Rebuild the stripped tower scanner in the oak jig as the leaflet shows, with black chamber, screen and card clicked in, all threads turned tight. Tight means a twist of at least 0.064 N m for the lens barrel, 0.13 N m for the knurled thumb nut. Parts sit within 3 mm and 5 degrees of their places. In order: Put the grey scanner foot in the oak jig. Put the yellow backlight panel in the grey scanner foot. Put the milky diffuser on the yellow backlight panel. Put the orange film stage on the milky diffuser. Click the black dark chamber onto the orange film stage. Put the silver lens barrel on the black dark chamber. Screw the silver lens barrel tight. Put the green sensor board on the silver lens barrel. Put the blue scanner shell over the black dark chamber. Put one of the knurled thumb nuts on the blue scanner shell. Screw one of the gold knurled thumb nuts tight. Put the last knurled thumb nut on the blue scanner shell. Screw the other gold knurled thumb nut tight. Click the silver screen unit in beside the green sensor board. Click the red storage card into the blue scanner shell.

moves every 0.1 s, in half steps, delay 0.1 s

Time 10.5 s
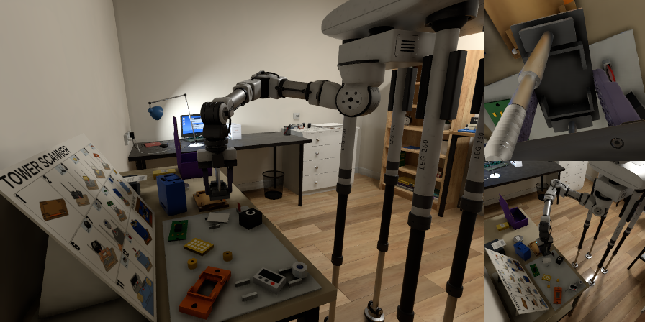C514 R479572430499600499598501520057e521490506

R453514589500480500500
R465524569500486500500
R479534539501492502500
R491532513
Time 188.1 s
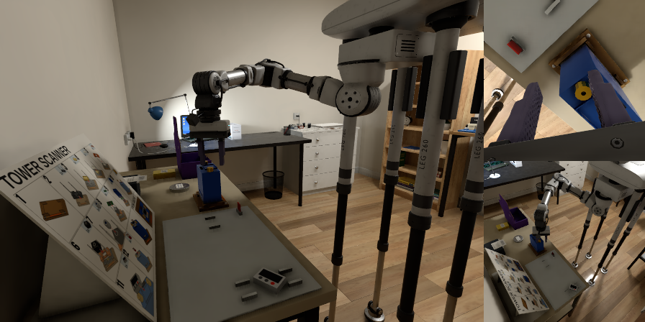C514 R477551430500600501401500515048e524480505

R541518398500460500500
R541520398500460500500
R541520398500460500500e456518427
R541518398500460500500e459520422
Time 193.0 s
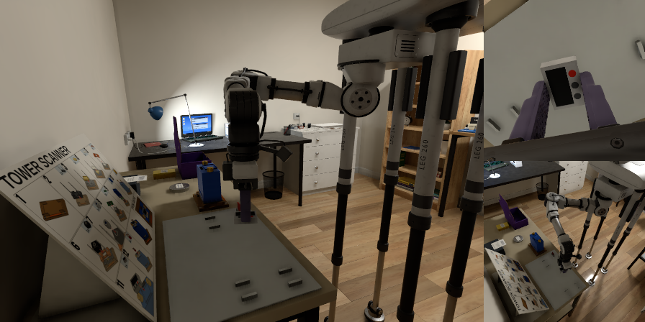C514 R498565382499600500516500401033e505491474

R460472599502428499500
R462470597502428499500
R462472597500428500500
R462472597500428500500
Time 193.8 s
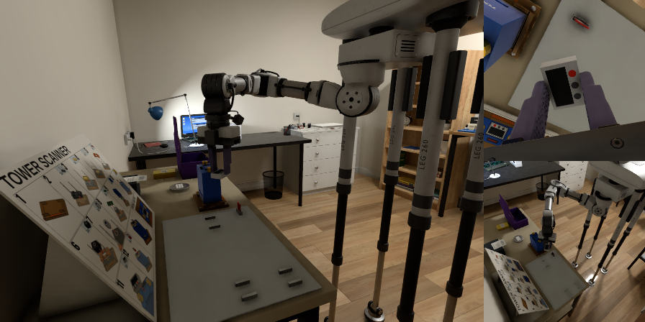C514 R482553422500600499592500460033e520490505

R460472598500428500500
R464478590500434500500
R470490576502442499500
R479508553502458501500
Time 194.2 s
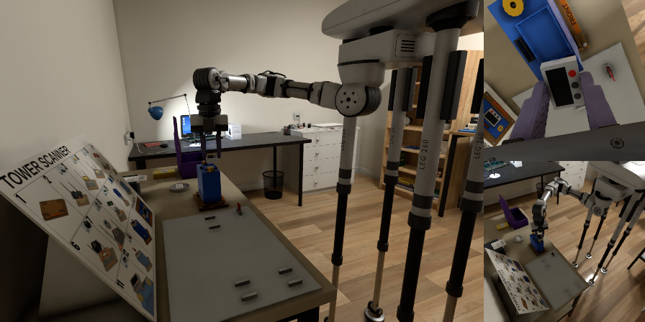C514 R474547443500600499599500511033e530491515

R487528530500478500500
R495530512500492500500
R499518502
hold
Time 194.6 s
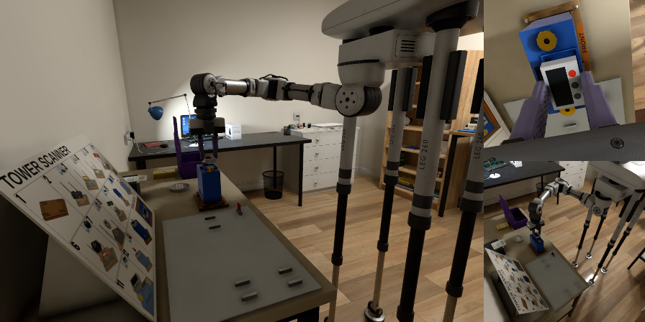C514 R471551451500600499595500531033e532494518

hold
hold
R499510498500498500500
R501518498
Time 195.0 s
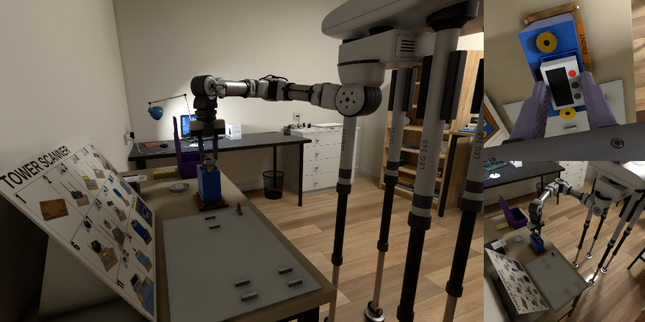C514 R471553451500600499595500531033e532495518

R502518499
R500512500
R500506500
hold
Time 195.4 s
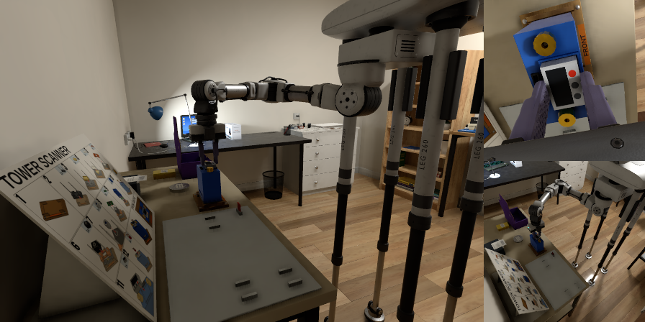C514 R471555451500600499595500532033e532496518

hold
R500510500
R500518500
R500526500
R500532500
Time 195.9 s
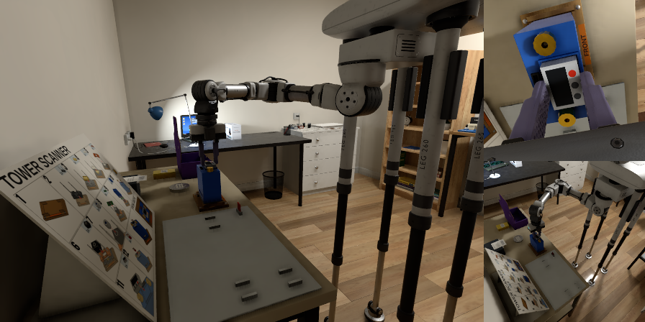C514 R471555451499600499595501532033e532496518

R500534500
hold
R500522500
R500512500
R500502500
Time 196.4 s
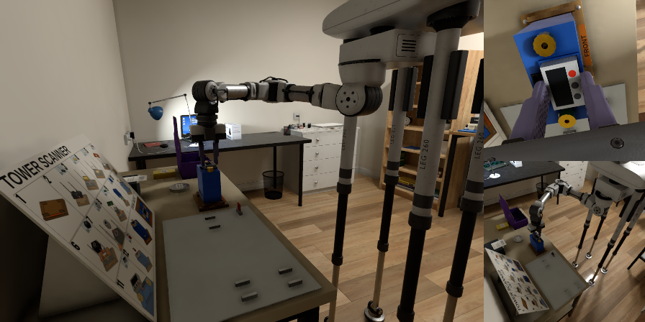C514 R471556451499600499595501532033e532496518

R500494500
R500492500
hold
hold
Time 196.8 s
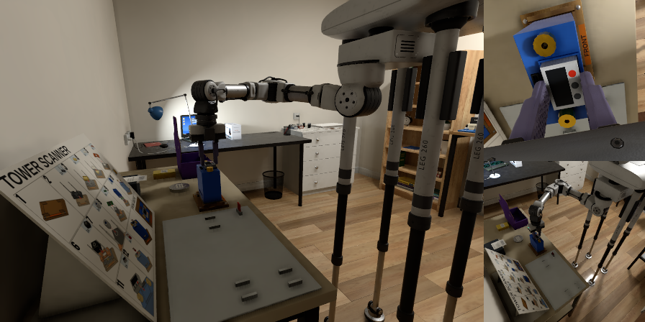C514 R471555451500600499595500532033e532496518

R500494500
hold
hold
hold
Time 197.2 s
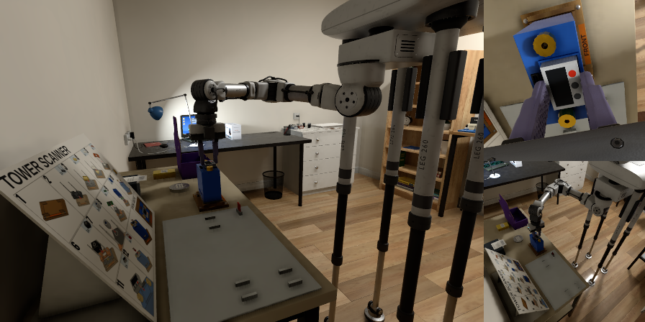C514 R471555451500600499595500532033e532495518

R502502501
R502506501
R500506500
R500502500
hold
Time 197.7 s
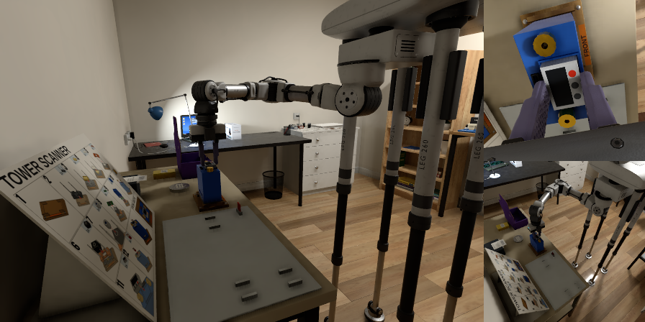C514 R471555451500600499595500532033e532496518

hold
R500502500500502500510
hold
R500502500499500498500
hold
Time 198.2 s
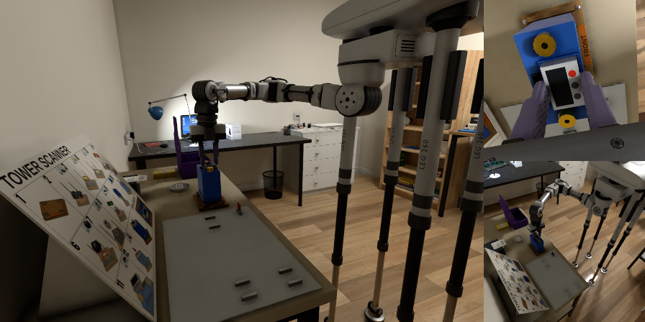C514 R471556451499600499595501532033e532496518

hold
hold
R502488499500498500500
R503470497500496500500
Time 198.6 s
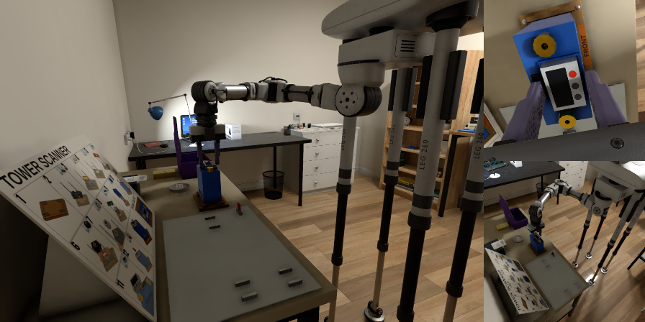C514 R471556451500600499595500532043e532496518

R510466489500484500500
R521478478500464500500
R529494470500448500500
R534506466500438500500
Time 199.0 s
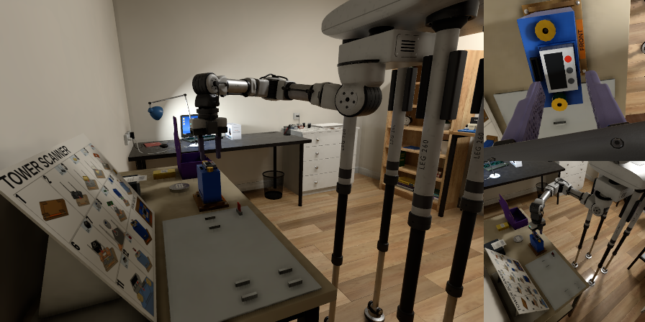C514 R474550449500600499590500545043e532493517

R538512463500436500500
R538514463500436500500
R538514463499436498500
R538514463499436498500e487518491
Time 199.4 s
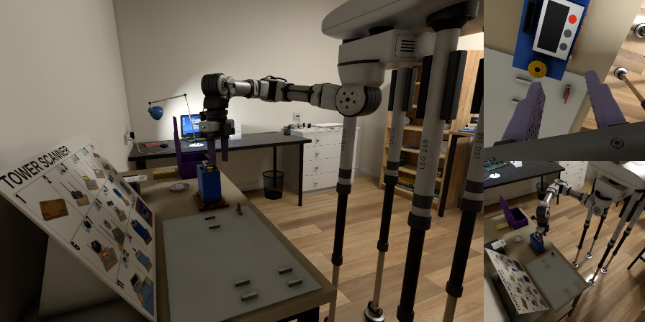C514 R482552440500600499554500584043e530496516

R538512463500434500500e484520486
R538512463500434500500e483514484
R538514463500436500500
R538518463499436498500
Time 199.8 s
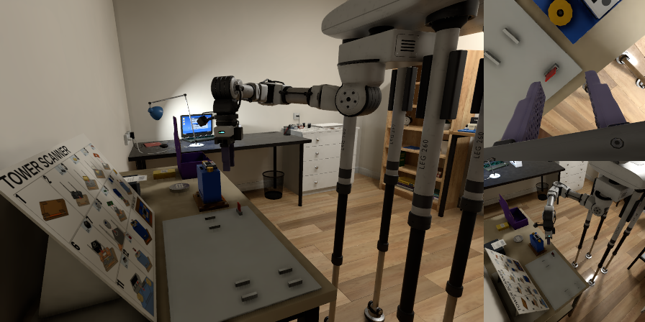C514 R491555431501600500508500600043e527499513

R533532467499444498500
R524554475500458500500
R515560486500472500500
R507550494500486500500
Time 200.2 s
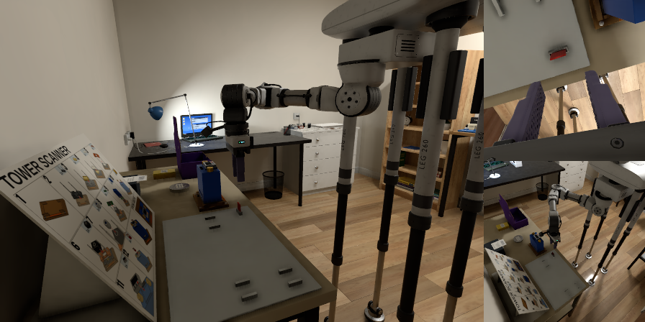C514 R496562425501600500473500596043e524503511

R501534498
R501516498
R500504500
hold
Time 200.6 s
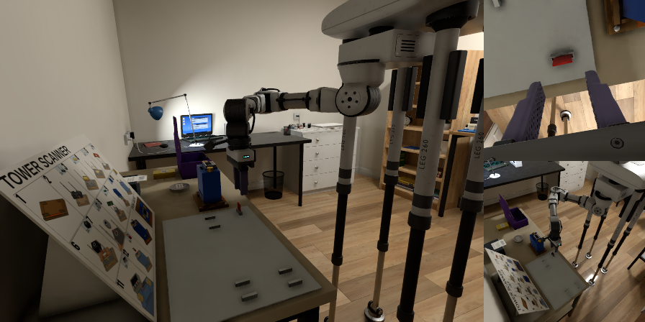C514 R497570424501600500467500594043e523506510

hold
R500500500
hold
R496508499500500500493
R488518495
R486532493
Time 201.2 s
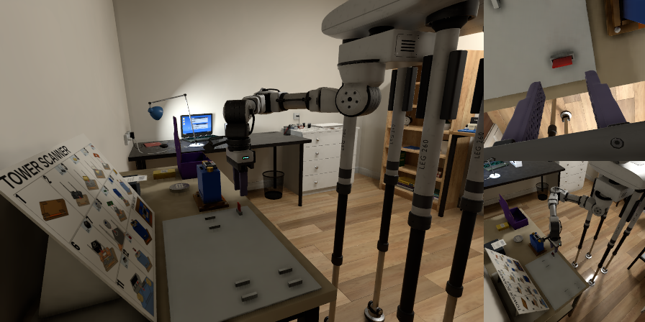C514 R497571424501600500467500594043e523507510

R488546495
R493546498
R496534501
R498520501
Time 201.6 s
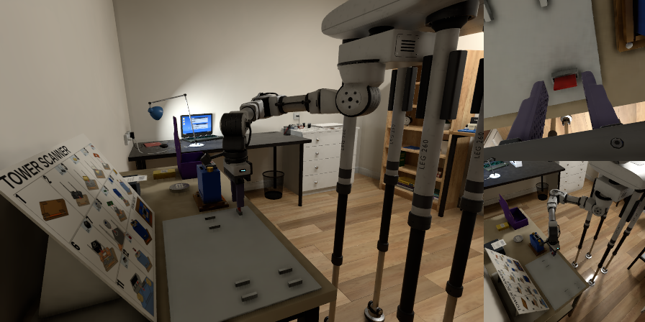C514 R495580423501600500467500594036e522511508

R500510500
hold
R500502500
hold
R500500500
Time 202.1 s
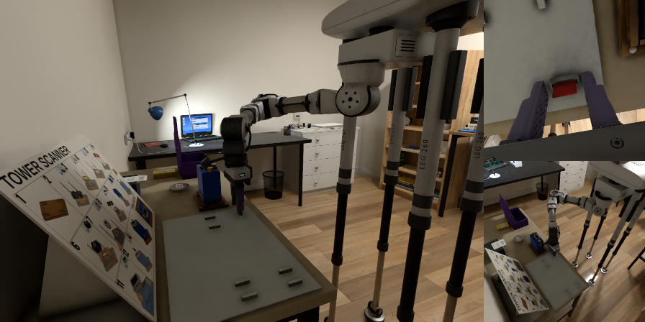C514 R494582423501600500467500594036e522512508

hold
R500500500500500500464
R500500500
hold
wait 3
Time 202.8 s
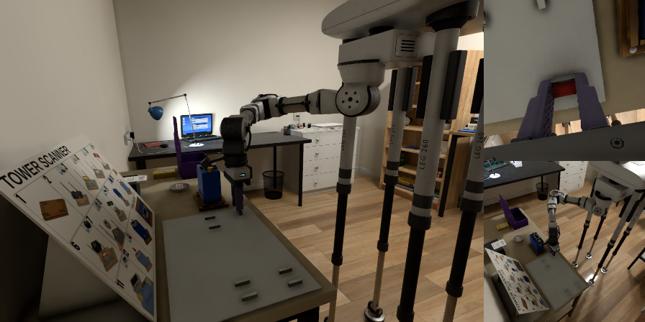C514 R494582423501600500467500594023e522512508

R500486500
R500464500e501488502
R497436503e504476507
R491412506
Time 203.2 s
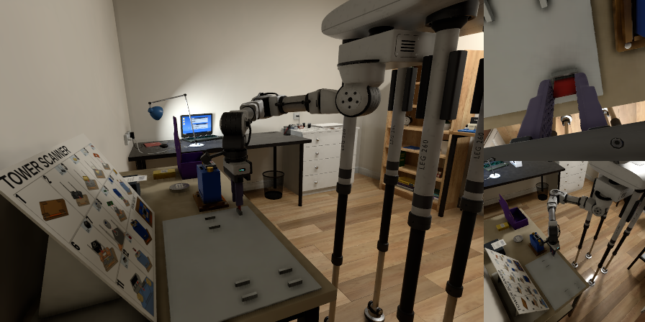C514 R494577423501600500467500594023e522511508

R485400512
R477400521
R461408531
R445422543
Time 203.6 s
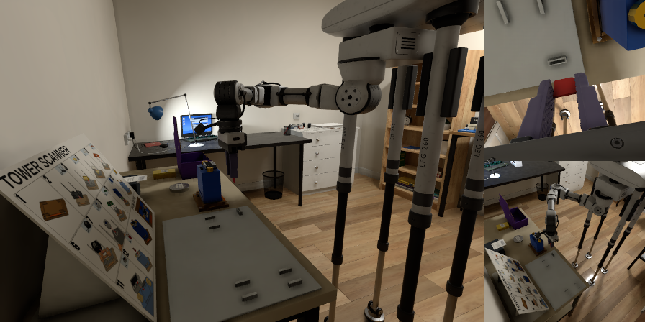C514 R490556427501600500467500594023e523501510

R431442553500502500500
R421464562
R418486565
R420500565
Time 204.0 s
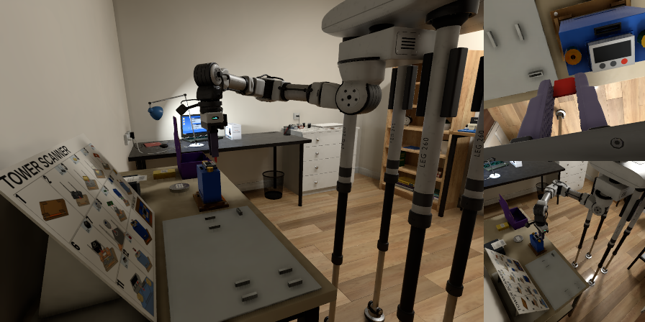C514 R475545439502600500468501595023e526495512

R437516550
R464532528e498522499
R486532510e501524502
R496518501
